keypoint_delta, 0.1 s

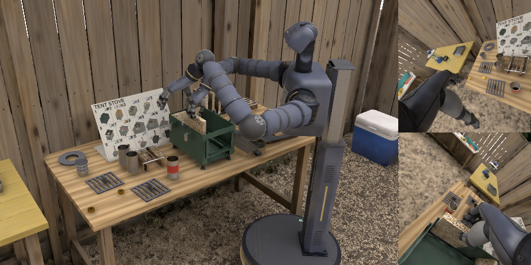R -6 848 1798, -2 100 -3, -77 -4 -63, 15, tips 15 32 124, 21 62 125, 3 61 125, -13 61 122, -28 59 109. L -79 662 1502, 0 100 0, 100 0 -7, 96, tips 15 12 123, 21 -106 124, 4 -106 125, -13 -107 122, -28 -104 102. Base. Camera 1836, 0 46 89, 100 -1 0

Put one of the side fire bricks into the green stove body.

R502525500487499489510500508t499516495i500493498m500495498r500497499l500500500 L501500500 B500500500
